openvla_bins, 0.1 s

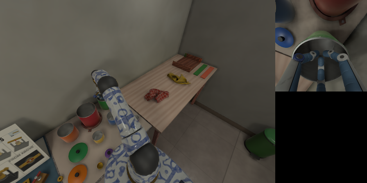R -295 59 949, 1 71 70, -68 -51 53, 12, tips 0 -14 147, 12 7 146, -12 7 146. Base. Head -44 45. Camera 812, 0 -71 -71

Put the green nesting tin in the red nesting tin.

128 131 131 128 128 128 21 128 128 128 128 128 128 128 128 128 128 128 128 128 128
